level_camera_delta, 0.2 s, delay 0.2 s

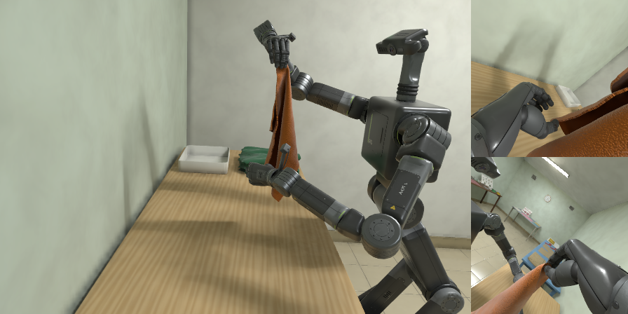R 168 47 1258, 11 86 -49, 20 -50 -84, 0, tips 16 48 121, 16 60 125, 4 55 124, -12 53 122, -28 55 109. L 117 405 1223, 21 20 96, 98 0 -22, 29, tips 15 -25 124, 21 -69 125, 4 -69 125, -12 -70 122, -28 -72 109. Base. Camera 678, 1 29 96, 100 -5 0

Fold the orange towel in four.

R500500500t504526485i503478491m500493496r500500500l500500500 L507512522507490499501t500500500i500501500m500501500r500500500l500500500 B500500500
